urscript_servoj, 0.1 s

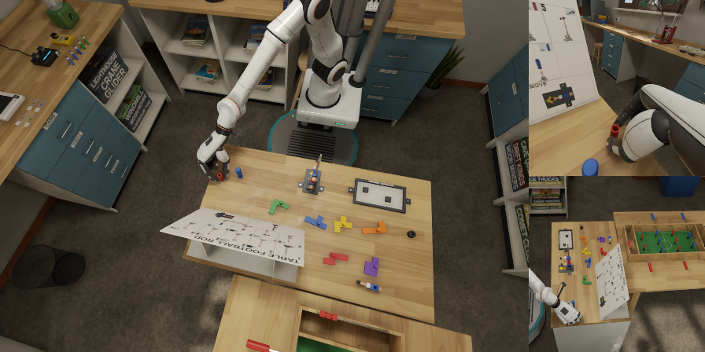R joints 42 18 114 67 15 -48, 604 -358 33, 36 23 -90, 58 -81 2, 3, tips 21 48 176, 22 83 178, 9 62 99, -14 57 88, -30 57 79. Torso joints 386. Base. Camera 947 -27 958, -38 -15 -91, -23 97 -6
servoj([0.7319, 0.3162, 1.9823, 1.1611, 0.2534, -0.8327])
rq_move(250)
set_thumb([0.021, 0.048, 0.176])
set_index([0.022, 0.083, 0.178])
set_middle([0.009, 0.062, 0.099])
set_ring([-0.014, 0.057, 0.088])
set_little([-0.030, 0.057, 0.079])
set_torso([0.386])
set_base([0.000, 0.000, 0.0000])

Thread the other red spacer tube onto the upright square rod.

rq_move(255)
set_thumb([0.023, 0.062, 0.172])
set_index([0.025, 0.068, 0.173])
set_middle([0.009, 0.062, 0.095])
set_ring([-0.014, 0.058, 0.084])
set_little([-0.030, 0.058, 0.076])
